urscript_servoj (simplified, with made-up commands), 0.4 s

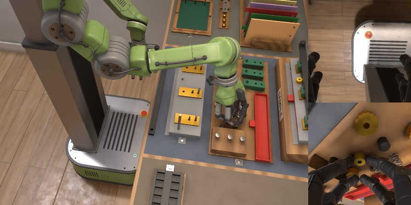R joints -9 -13 36 79 130 103 105, 521 -208 848, 31 -26 -91, 64 77 0, 16, tips 18 -15 146, 18 16 146, -18 7 147, -18 -9 147. L joints -22 -49 24 75 164 59 -84, 127 179 602, 0 0 -100, 0 -100 0, 126, tips 18 74 147, 18 -74 147, -18 -74 147, -18 74 147. Torso joints 768. Base. Camera 357 -750 1692, -10 55 -83, 99 17 -1
right: servoj([-0.1496, -0.2327, 0.6353, 1.3761, 2.2681, 1.8047, 1.8333])
right: rq_move(223)
right: set_thumb([0.018, -0.015, 0.146])
right: set_index([0.018, 0.016, 0.146])
right: set_middle([-0.018, 0.007, 0.147])
right: set_ring([-0.018, -0.009, 0.147])
left: servoj([-0.3758, -0.8508, 0.4251, 1.3076, 2.8654, 1.0316, -1.4710])
left: rq_move(0)
left: set_thumb([0.018, 0.074, 0.147])
left: set_index([0.018, -0.074, 0.147])
left: set_middle([-0.018, -0.074, 0.147])
left: set_ring([-0.018, 0.074, 0.147])
set_torso([0.768])
set_base([0.000, 0.000, 0.0000])

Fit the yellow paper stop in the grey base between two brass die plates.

right: servoj([-0.1499, -0.2328, 0.6339, 1.3758, 2.2684, 1.8024, 1.8348])
right: rq_move(255)
right: set_thumb([0.018, -0.002, 0.141])
right: set_index([0.018, -0.003, 0.138])
right: set_middle([-0.018, -0.013, 0.136])
right: set_ring([-0.018, 0.012, 0.136])
